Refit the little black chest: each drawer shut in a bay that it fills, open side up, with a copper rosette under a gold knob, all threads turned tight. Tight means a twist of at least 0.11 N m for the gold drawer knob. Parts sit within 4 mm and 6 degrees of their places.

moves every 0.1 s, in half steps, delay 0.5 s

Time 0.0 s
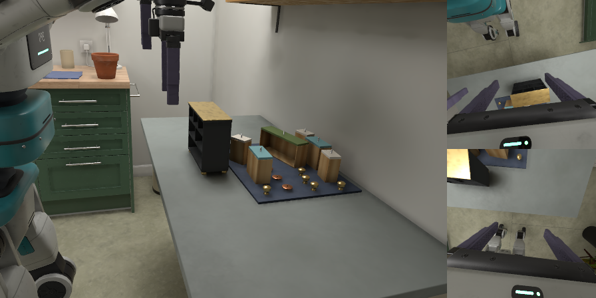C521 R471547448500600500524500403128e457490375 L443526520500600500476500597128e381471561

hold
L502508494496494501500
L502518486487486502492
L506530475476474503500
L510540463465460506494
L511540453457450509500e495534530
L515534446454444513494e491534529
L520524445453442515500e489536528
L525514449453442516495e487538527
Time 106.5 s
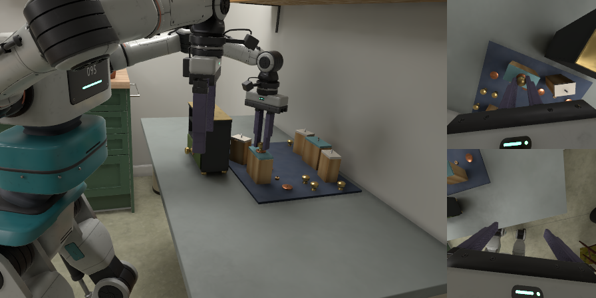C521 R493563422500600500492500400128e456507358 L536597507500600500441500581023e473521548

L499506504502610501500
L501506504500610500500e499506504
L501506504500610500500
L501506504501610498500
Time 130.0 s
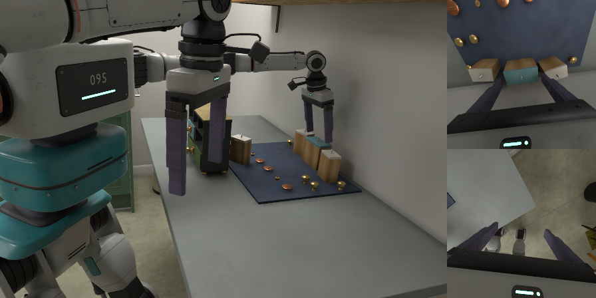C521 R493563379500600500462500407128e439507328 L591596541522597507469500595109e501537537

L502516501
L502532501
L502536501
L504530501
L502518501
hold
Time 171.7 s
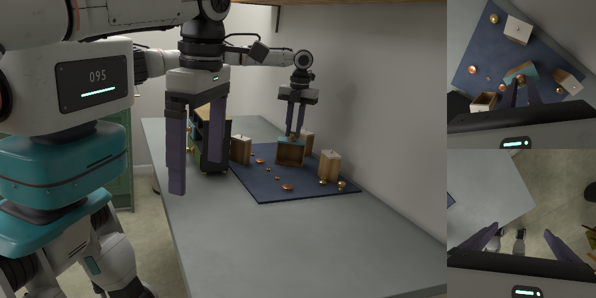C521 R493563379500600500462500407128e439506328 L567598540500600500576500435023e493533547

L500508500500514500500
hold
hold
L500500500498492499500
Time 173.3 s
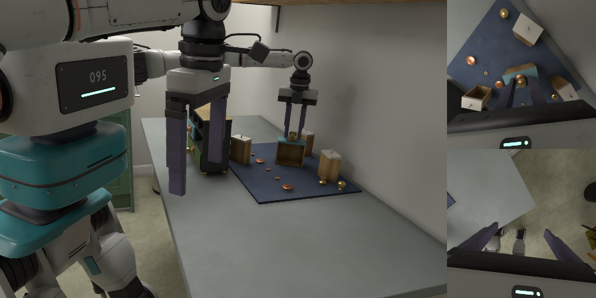C521 R493563379500600500462500407128e439507328 L567598540500600500600500490034e493533548

L500500500499386502500
L500500500500388500500
L498500499500388500500
L500498500500386500500e503496499
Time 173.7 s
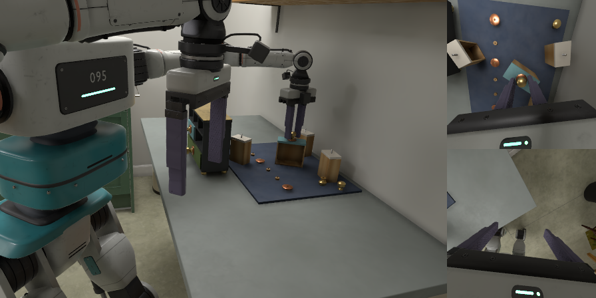C521 R493563379500600500462500407128e439506328 L567598540501600500563500578034e492532548

L500498500499386502500
L500498500500386500500
L500500500500386500500e500496500
L500500500500386500500
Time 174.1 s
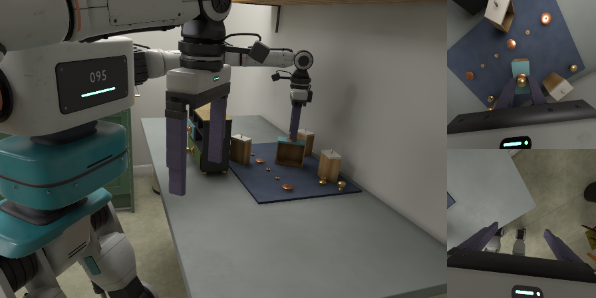C521 R493563379500600500462500407128e439507328 L567598540500600500481500598034e492533548

L501500498500386500500
L500500500500386500500
L500498500498386499500e495496503
L499500502500386500500
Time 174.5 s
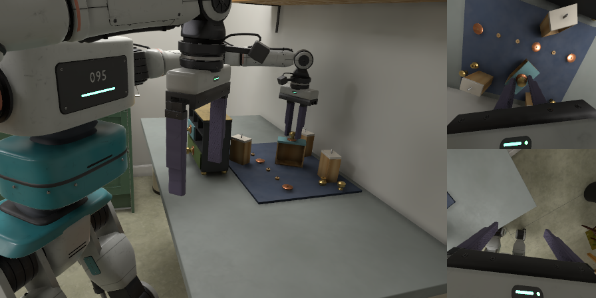C521 R493563379500600500462500407128e439506328 L567598540500600500418500557034e493532548

L500498500500386500500
L500500500500394500478
L499500502500434500500
L500500500
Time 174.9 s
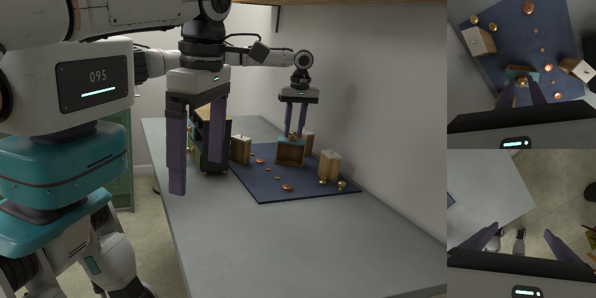C521 R493563379500600500462500407128e439507328 L567598540500600500404500473034e492532548

hold
hold
hold
hold
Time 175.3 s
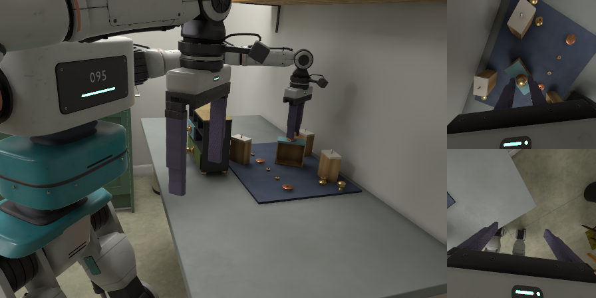C521 R493563379500600500462500407128e439507328 L567597540500600500455500411034e493532548

hold
L500504500
L500506500500506500500
L500508500500544500500
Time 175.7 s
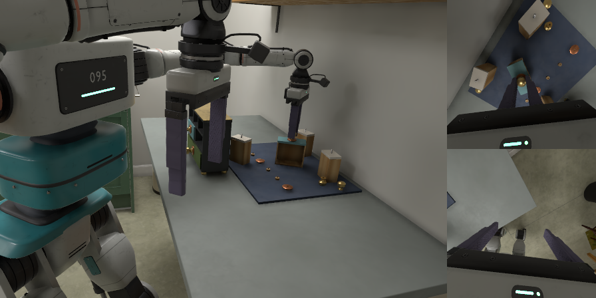C521 R493563379500600500462500407128e439507328 L567597540500600500456500410023e492532548

L500508500500586500500e500496500
L500508500500606500500e500494500
L500508500500608500500
L500508500500608500500
L500508500500608500500
L500508500500608500500
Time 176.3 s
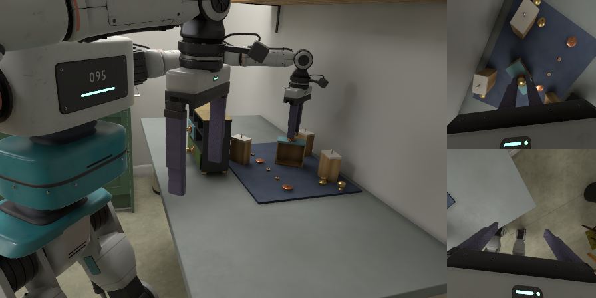C521 R493563379500600500462500407128e439506328 L567597540500600500429500430023e493532548

L500508500500608500500
L500508500500608500500e500496500
L500508500500610500500
L500508500500610500500
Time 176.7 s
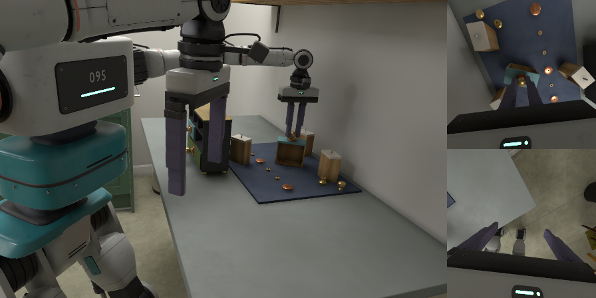C521 R493563379500600500462500407128e439507328 L567597540500600500400500504023e493532548

L500508500500608500500
L500508500500608500500
L500508500500608500500
L500508500500608500500e497498501
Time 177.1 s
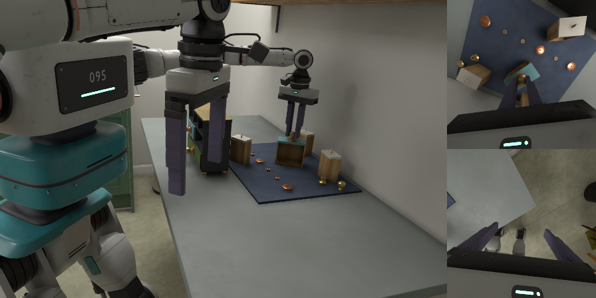C521 R493563379500600500462500407128e439507328 L567597540500600500436500576023e493532547

L500508500500608500500e495496503
L500508500500608500500e497498501
L500508500500608500500
L500508500500608500500
